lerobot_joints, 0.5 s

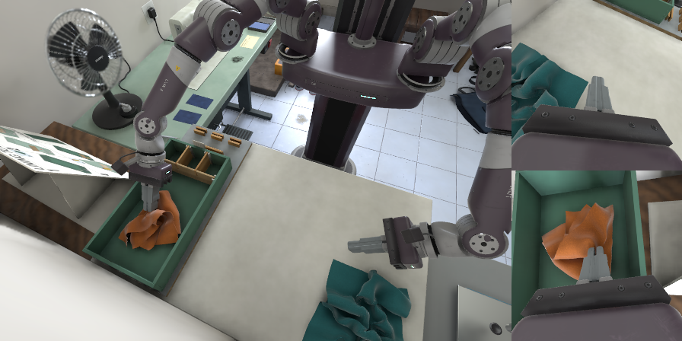R joints 24 48 38 41 -132 -25 -69, 669 -382 49, 62 7 -78, 10 -99 -1, 3. L joints 15 47 34 59 -114 -62 -132, 580 138 68, 24 -77 -59, -95 -30 1, 0. Torso joints 700. Base. Camera 814 15 657, -49 -25 -84, -39 92 -4
{"right_j1.pos": 24.0, "right_j2.pos": 48.2, "right_j3.pos": 38.3, "right_j4.pos": 41.5, "right_j5.pos": -132.4, "right_j6.pos": -25.3, "right_j7.pos": -68.8, "right_grip.pos": 3, "left_j1.pos": 14.5, "left_j2.pos": 46.5, "left_j3.pos": 33.7, "left_j4.pos": 59.1, "left_j5.pos": -114.1, "left_j6.pos": -61.7, "left_j7.pos": -132.1, "left_grip.pos": 0, "t1.pos": 700.0, "forward.pos": 0.0, "left.pos": 0.0, "turn_left.pos": 0.0}

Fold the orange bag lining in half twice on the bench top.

{"right_j1.pos": 23.3, "right_j2.pos": 46.5, "right_j3.pos": 38.4, "right_j4.pos": 40.8, "right_j5.pos": -136.8, "right_j6.pos": -26.6, "right_j7.pos": -63.6, "right_grip.pos": 2, "left_j1.pos": 14.1, "left_j2.pos": 40.2, "left_j3.pos": 36.2, "left_j4.pos": 63.2, "left_j5.pos": -114.9, "left_j6.pos": -60.7, "left_j7.pos": -132.1, "left_grip.pos": 0, "t1.pos": 700.6, "forward.pos": 0.0, "left.pos": 0.0, "turn_left.pos": 0.0}
